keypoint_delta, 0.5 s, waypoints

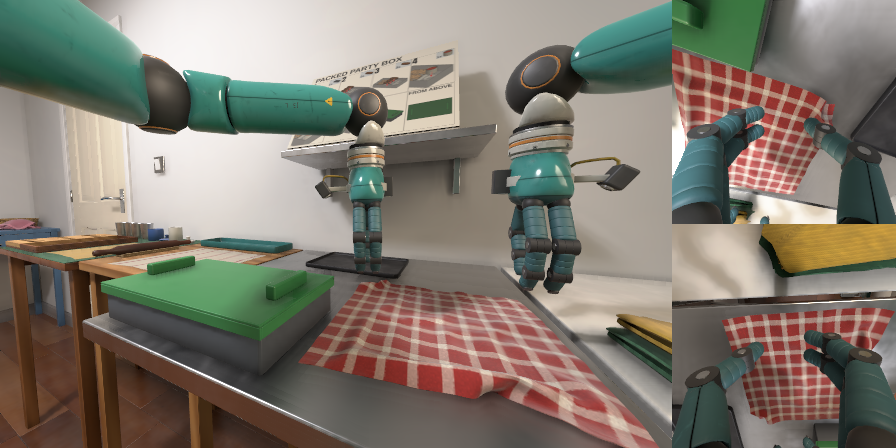R 254 82 288, 1 100 2, -41 2 -91, 44, tips 0 -31 145, 12 30 147, -12 30 146. L 53 83 371, 3 100 1, 13 -1 99, 44, tips 0 31 146, 12 -29 147, -12 -30 147. Base. Head 24 4. Camera 159, 0 7 100, 100 0 0

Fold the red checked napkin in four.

R484497464495504493492496485t500500500i500501500m500500500 L495495466507503489469496491t500501499i500500500m500500500 B501501500
